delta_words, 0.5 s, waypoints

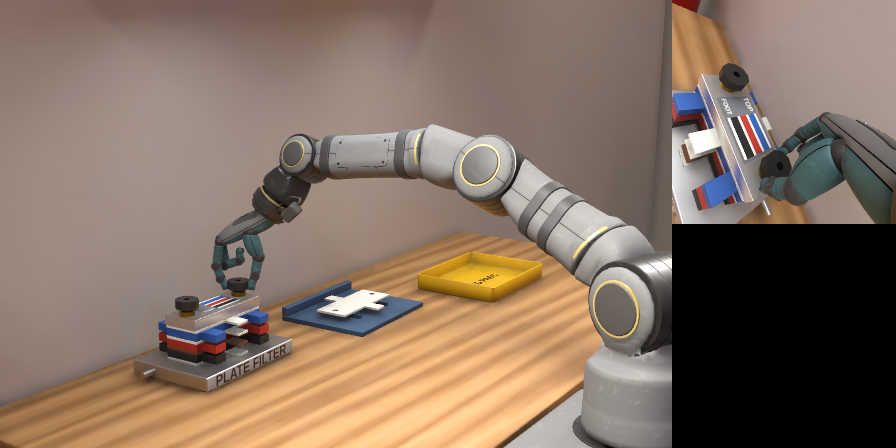R -149 426 1501, 0 100 0, -99 0 14, 16, tips 13 19 104, 15 58 105, 5 37 53. Base. Camera 1337, 0 22 98, 100 0 0

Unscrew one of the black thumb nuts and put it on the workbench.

R right 1 ccw 2 open 2t501499500i500502500m500500500 B501500500
